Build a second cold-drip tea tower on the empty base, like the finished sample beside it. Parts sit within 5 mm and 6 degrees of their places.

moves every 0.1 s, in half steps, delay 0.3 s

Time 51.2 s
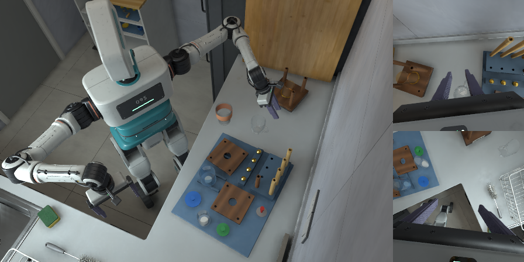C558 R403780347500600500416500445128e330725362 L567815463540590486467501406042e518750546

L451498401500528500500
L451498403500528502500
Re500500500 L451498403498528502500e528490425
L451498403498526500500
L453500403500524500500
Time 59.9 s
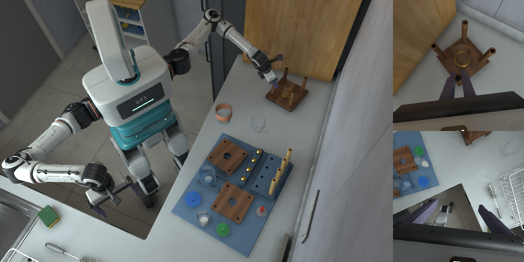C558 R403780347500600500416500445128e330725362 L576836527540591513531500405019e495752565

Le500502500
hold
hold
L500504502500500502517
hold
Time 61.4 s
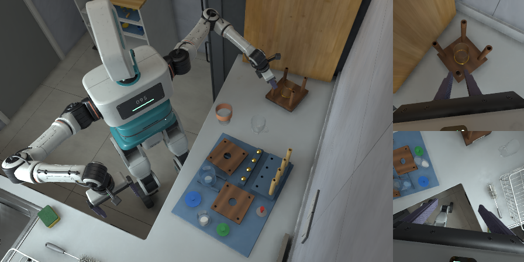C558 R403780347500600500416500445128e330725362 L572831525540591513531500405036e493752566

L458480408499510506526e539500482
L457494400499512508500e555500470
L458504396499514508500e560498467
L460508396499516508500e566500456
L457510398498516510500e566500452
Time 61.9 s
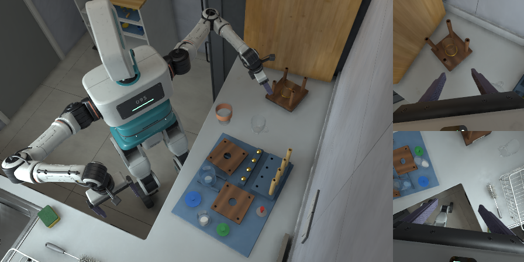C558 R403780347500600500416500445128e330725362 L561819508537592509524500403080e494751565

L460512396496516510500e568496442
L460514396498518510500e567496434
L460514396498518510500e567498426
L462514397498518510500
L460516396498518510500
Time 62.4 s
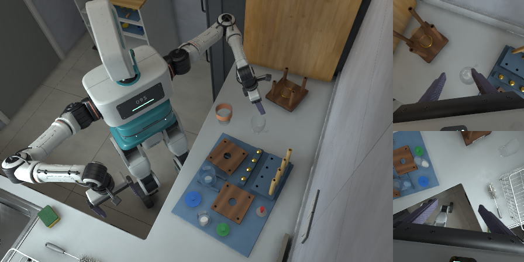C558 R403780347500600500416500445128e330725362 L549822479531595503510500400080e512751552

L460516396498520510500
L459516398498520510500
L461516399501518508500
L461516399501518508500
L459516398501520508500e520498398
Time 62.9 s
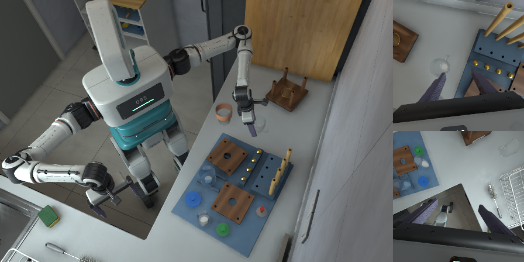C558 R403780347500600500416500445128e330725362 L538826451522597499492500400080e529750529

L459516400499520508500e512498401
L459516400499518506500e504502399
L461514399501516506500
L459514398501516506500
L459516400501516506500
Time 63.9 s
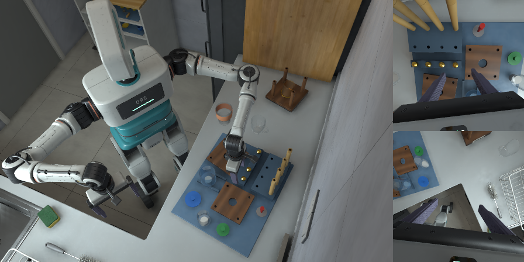C558 R403780347500600500416500445128e330725362 L516835395508600498460501408080e532753471

L460528407500510502500
L465536417500508502500
L477542442500508500500
L489540466
L498526486498502500500
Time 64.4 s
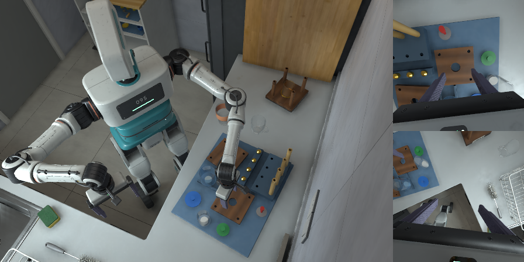C558 R403780347500600500416500445128e330725362 L504841369504600498450500413080e516759445

L503510494
L502502498
hold
hold
hold
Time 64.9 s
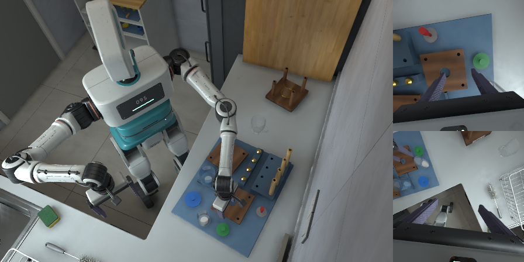C558 R403780347500600500416500445128e330725362 L502848362503600498447500415080e506764436

hold
L502520500
L504538503
L504546503
L504540501
L500526502
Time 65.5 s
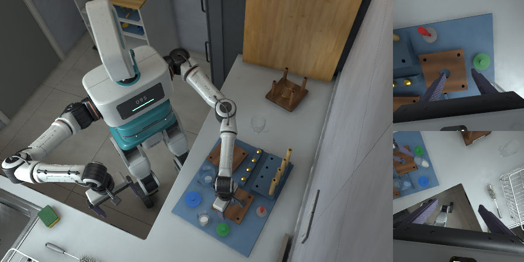C558 R403780347500600500416500445128e330725362 L502851362503600498447500415080e505765436

hold
L500500500
L500500500500500500460
L500500500500500500460
L500500500500500500460
L500498500500500500460
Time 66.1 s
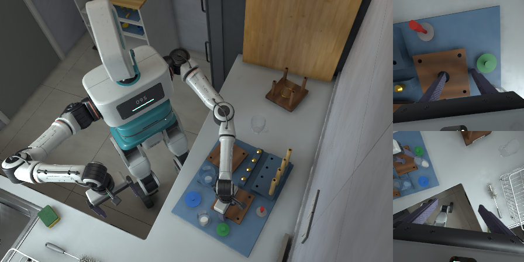C558 R403780347500600500416500445128e330725362 L503858363503600498447500415080e503769436

L500500500500500500460
L500498500500500500490
L500496500500500500490
L500478498500500500490
L500456498
L500446500
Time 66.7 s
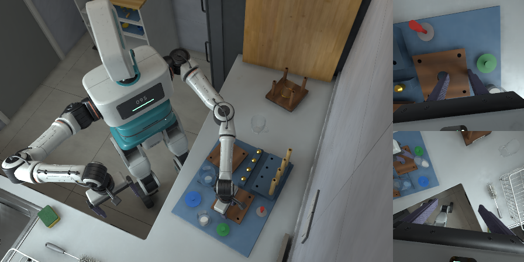C558 R403780347500600500416500445128e330725362 L503858363503600498447500415056e503769436

L500450502
L500470502
L500490500
hold
hold
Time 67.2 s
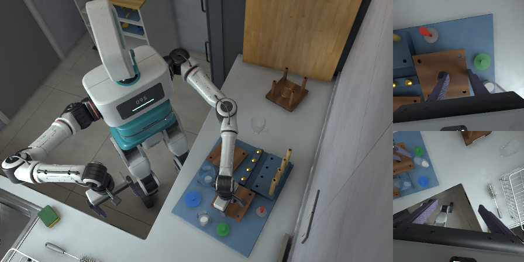C558 R403780347500600500416500445128e330725362 L503848363503600498447500415056e507764437

hold
hold
L508486511500498500500
L516474525500496500500
L531462545502492500500
L543460563502486500500
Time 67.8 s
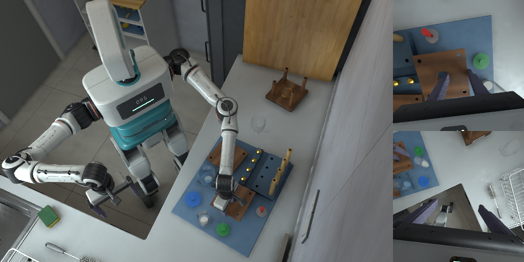C558 R403780347500600500416500445128e330725362 L503846363503600498447500415056e507763437

L553462575500482500500
L558468584502482500500
L561472587502480500500
L561478587502478500500e545480586
L561482587502476500500e537484585
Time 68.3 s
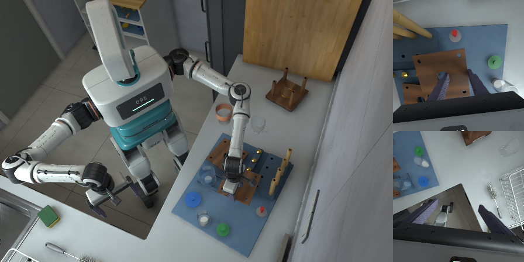C558 R403780347500600500416500445128e330725362 L514837378504600498458499409056e521757451

L563484587502474500500e531484586
L563486587502474500500
L561486587502474500500
L563486587502472500500
L563486587502472500500
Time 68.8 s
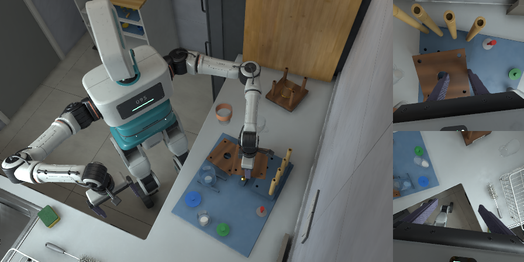C558 R403780347500600500416500445128e330725362 L531831402504600498479499402056e533753475

L563486585502472500500
L563488585502472500500
L563488585502470500500
L565488585500470500500
L565488585500472498500
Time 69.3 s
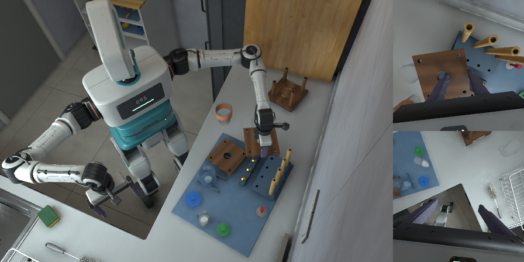C558 R403780347500600500416500445128e330725362 L548828426503600500506500400056e536751498

L565488585502472498500
L566488583502472500500
L566488583502472500500
L565486585500474500500
L566486583500474500500
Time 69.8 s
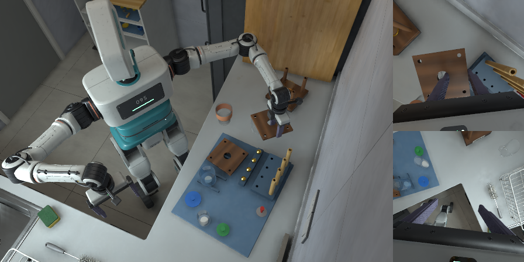C558 R403780347500600500416500445128e330725362 L566825450503600501533500406056e533750516

L566486583502474498500
L568486584502476498500
L568486584500478498500
L566486581500480500500
L566486583502480500500e508494487
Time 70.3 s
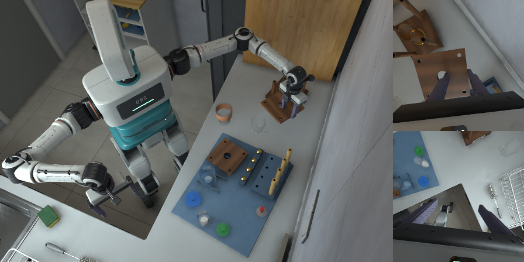C558 R403780347500600500416500445128e330725362 L584821473503600502555500417056e530750525

L566486581502482498500e512492478
L562488581502484498500e511496469
L556494578502486498500e515500458
L542500565502490498500e515500458
L527506549502494498500e512502463
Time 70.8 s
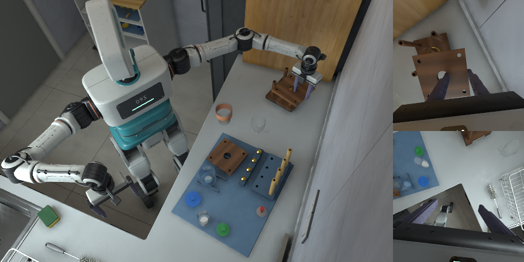C558 R403780347500600500416500445128e330725362 L602818496502600502570500429056e531749523

L514504529e506504475
L504502511e504502488
Le503500496
L500498500
hold
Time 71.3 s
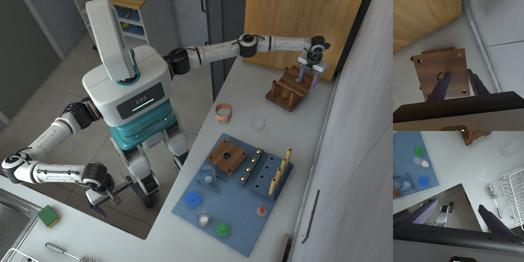C558 R403780347500600500416500445128e330725362 L610818510502600502575500434056e534750514

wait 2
L490500513500498500500
L478502527
L467506541
L463512545
L475524530
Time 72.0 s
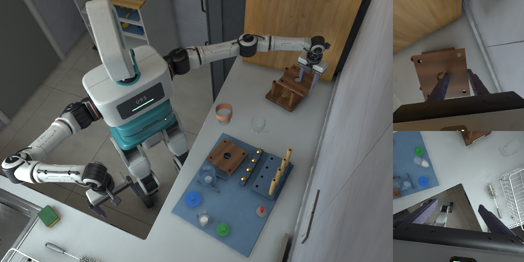C558 R403780347500600500416500445128e330725362 L610818510503600503575500434056e533750516

L488530514
L497524504
L500512502
L498508500
L498508500
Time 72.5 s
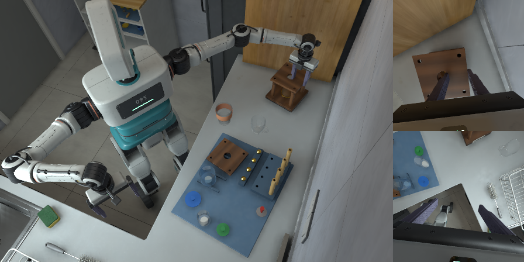C558 R403780347500600500416500445128e330725362 L603823519503600502575499434056e528750531

L500504500
hold
hold
hold
L500502500500500500518
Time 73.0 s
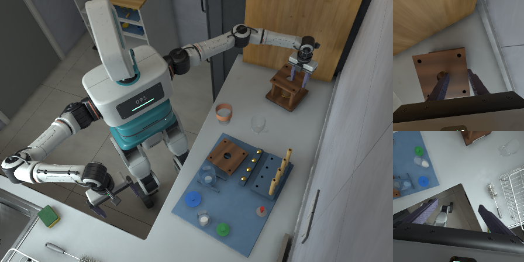C558 R403780347500600500416500445128e330725362 L603826519502600503575500434056e528750531

hold
hold
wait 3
L500492500
L500474500
L499454496
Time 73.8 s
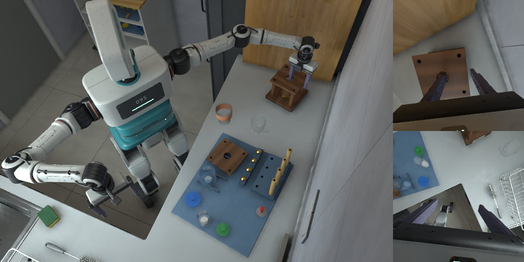C558 R403780347500600500416500445128e330725362 L603826519502600503575500434074e528750531

L493438491500504500500
L478438472500510498508
L456454448502516498500
L440472430505522497500
L435488423505526497500e481504529
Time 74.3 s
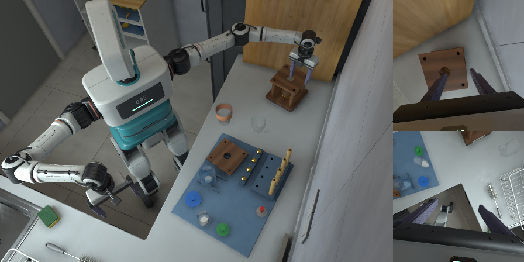C558 R403780347500600500416500445128e330725362 L602815518503600502574500432074e527749532

L432498418502528498500e487506520
L430504418502530498500e492504513
L430506418503532496500e495502505
L430510418503534496500e500500500
L430510416503536496500e505500493
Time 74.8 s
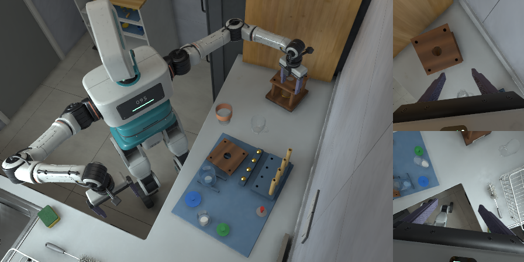C558 R403780347500600500416500445128e330725362 L585810498508600505556500417082e522749541

L432510418501538494500
L434510421501536494500
L435508423501536494500
L437508423501536494500
L439506425499538494500
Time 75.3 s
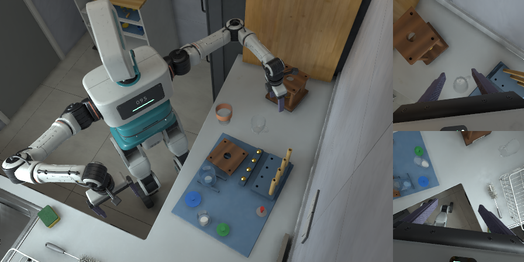C558 R403780347500600500416500445128e330725362 L567812476516599504526500403082e522750541

L441506426499538494500e520496465
L441506426499536494500e521494459
Re498496502 L441506428499536494500e521494455
L441506428499536494500
L443502426497536493500
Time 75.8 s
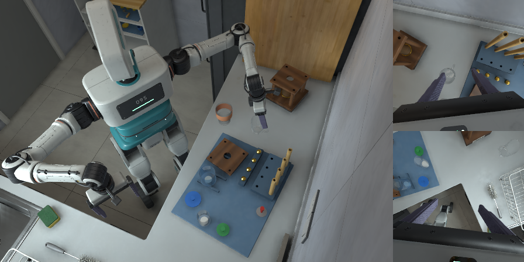C558 R403780347500600500416500445128e330725362 L550813455523597498491500400082e527749532

L441506428497536495500
L441506428497536495500
L441504426495538493500e512498437
L439504425495538493500e510496435
L439504424495536495500e509498433
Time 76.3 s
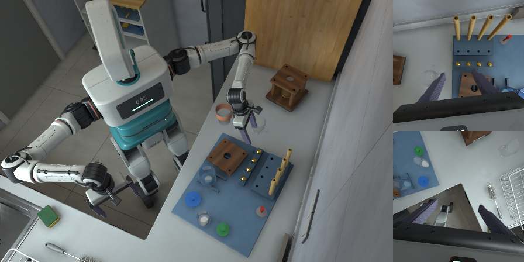C558 R403780347500600500416500445128e330724362 L533815435527596488458500409082e533749518

L438506421495536495500e507498430
L436504421493536495500e503502430
L434504421492536497500
L432506416494536497500
L433508414494536497500
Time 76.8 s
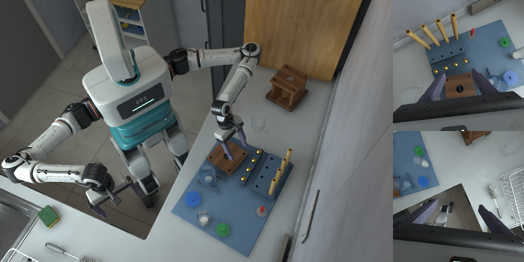C558 R403780347500600500416500445128e330725362 L516816414526593474429500430082e536748498

L431508414492536497500
L431508414492534497500
L431510412492532499500
L431512412492530499500e471504427
L433516412492528499500e465510428
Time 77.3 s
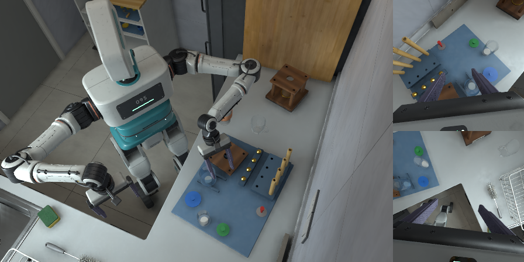C558 R403780347500600500416500445128e330724362 L497818390518590461410500457082e533750477

L439522413494526499500e462518433
L444530416494524499500e461520439
L459538429494518499500
L478536448496512501500
L493526470498508502500
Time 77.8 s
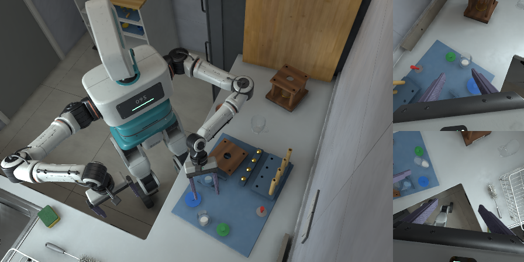C558 R403780347500600500416500445128e330724362 L479823366508588453401500483082e524753456

L500514490
L500504498
hold
L502500500
hold
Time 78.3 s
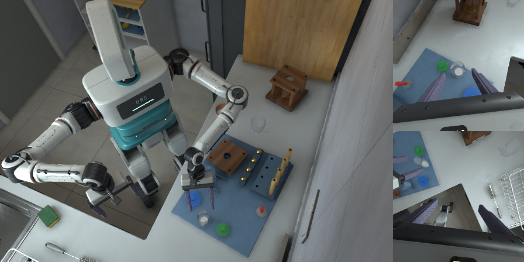C558 R403780347500600500416500445128e330725362 L475830356503587451400499492082e518758448

hold
L500500500
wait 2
L501514492
L503530482
L504550472500500498500
L503560466
L502554472
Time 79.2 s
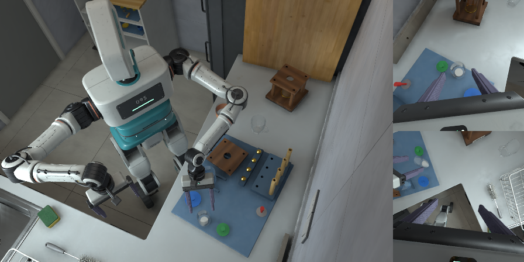C558 R403780347500600500416500445128e330725362 L475832355503587451400499492082e518759447

L503536478498502500500
L502518488
hold
hold
L500500502500500500470
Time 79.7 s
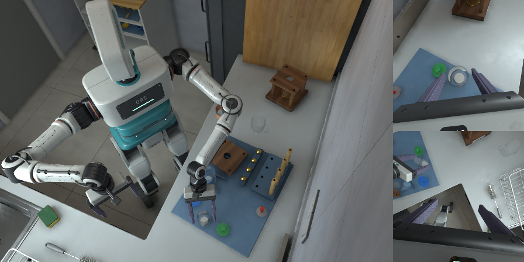C558 R403780347500600500416500445128e330725362 L476845348504587450400500493082e512766443

hold
L500500500
hold
hold
hold
L500498500
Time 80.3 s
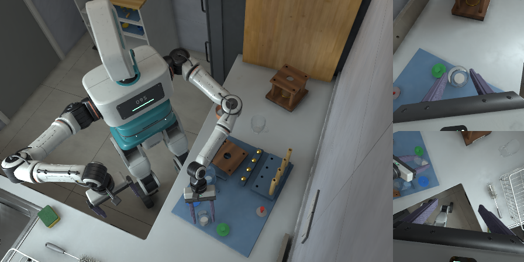C558 R403780347500600500416500445128e330725362 L476845348504587450400500493060e512766443

L500488500500500500495
L500474500
L500458500
L500446500
L500454500
L500468500
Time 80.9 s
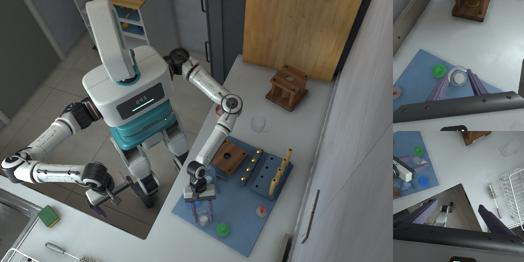C558 R403780347500600500416500445128e330725362 L476843348504587450400500493056e512765443

L500484500
hold
hold
hold
L510496514500498500500
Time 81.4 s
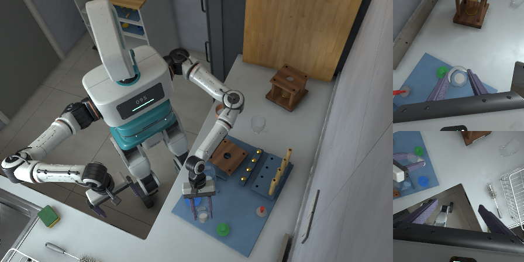C558 R403780347500600500416500445128e330725362 L476833348504587450400500493056e514760443

L526492530500494500500
L544488552500492500500
L558486570500488500500
L568484580500486500500
L572482584502484500500
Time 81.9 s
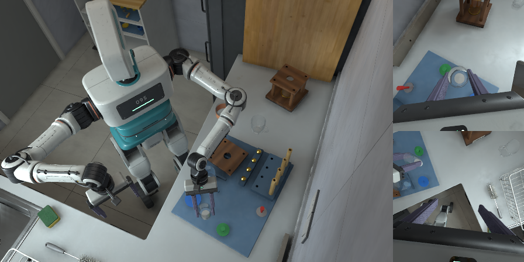C558 R403780347500600500416500445128e330725362 L480831352505587450401500490056e517759446

L571482586502480500500
L572482584500478500500
L573482587502478500500
L571482586502478500500
L571482586502476498500
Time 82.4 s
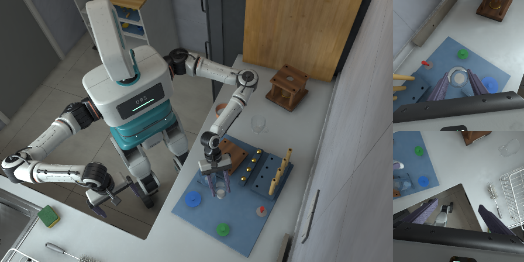C558 R403780347500600500416500445128e330725362 L498827375513586451403500475056e530756467

L571480586500474498500
L571480588500472500500
L571482588502472500500
L569482588502472500500
L567480588500470500500
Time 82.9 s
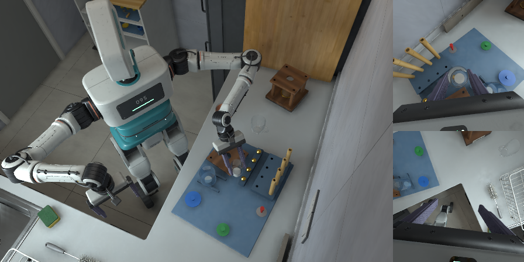C558 R403780347500600500416500445128e330725362 L518821399524586455412500453056e536753492

L569480590500470500500
L568480592502470500500
L566480592502470500500
L566478592500470498500
L564480591500468498500
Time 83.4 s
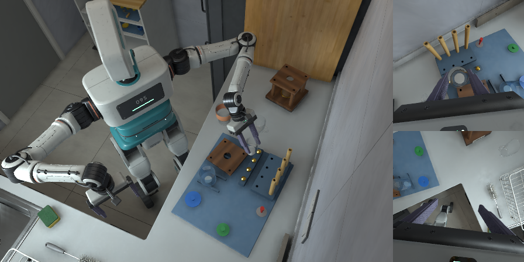C558 R403780347500600500416500445128e330725362 L537816423534587464428500431056e533751518

L562480593500468500500
L564480593502470500500
Re500500500 L564478593502470500500e461506553
L562478595500470498500e460510548
L558480594500470498500e463506543
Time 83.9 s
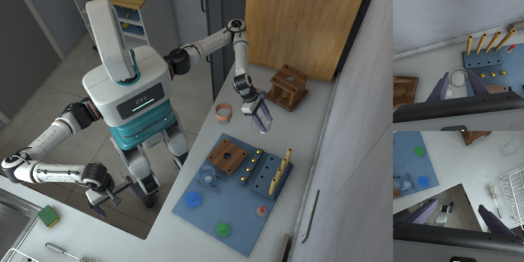C558 R403780347500600500416500445128e330725362 L555811449543587475451500413056e523749539

L558480596500470500500e464506537
L557480598500470500500
L555480598502472500500
L555482598502474498500
L553482600500474498500e472506522
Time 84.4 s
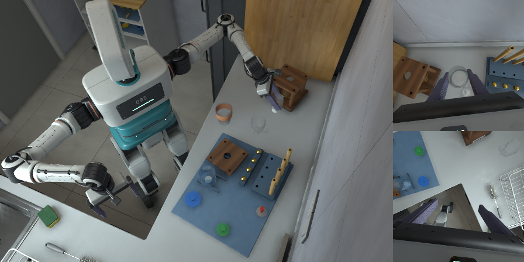C558 R403780347500600500416500445128e330725362 L571805475548587488477500403056e512751552

L551482601500476498500e477510517
L549486601500478500500
L549492601500478500500
L545500598502480498500
L540508591502482498500e489502508
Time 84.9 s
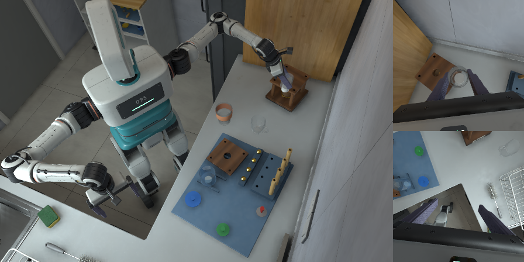C558 R403780347500600500416500445128e330724362 L586800503550587500501500400056e504752559

L527520571500488498500e489510506
L517526543500492498500
L509520520
L501510506
hold
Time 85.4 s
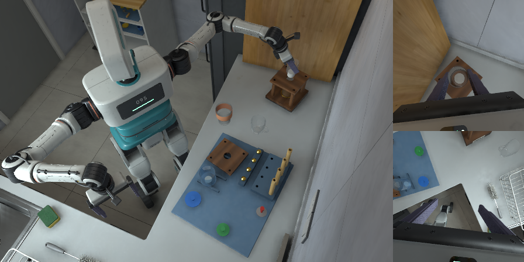C558 R403780347500600500416500445128e330725362 L596803526549587508516500401056e501753561

hold
hold
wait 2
L498514500
L496528499500500502500
L496530499
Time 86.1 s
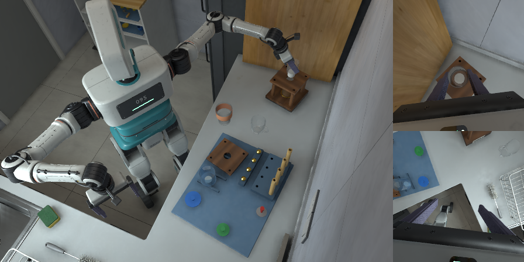C558 R403780347500600500416500445128e330724362 L597805528549587509518500402056e500753561

L498526498
L500526500
L500526500
L500526500
L500522500e502508498
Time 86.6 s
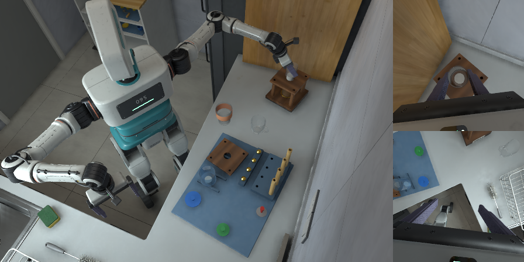C558 R403780347500600500416500445128e330724362 L596812527549587509518500402056e500753562

L500512500
hold
hold
hold
L500502502500500500518
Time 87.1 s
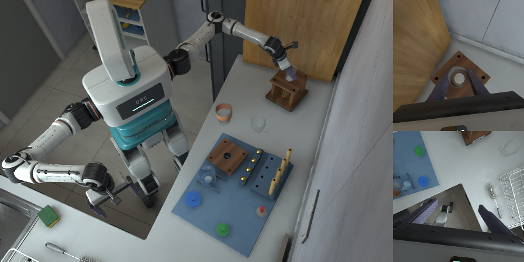C558 R403780347500600500416500445128e330725362 L596817527549587509518500402056e500754561

hold
hold
L500500500
L498496500
L490484496
L482468497
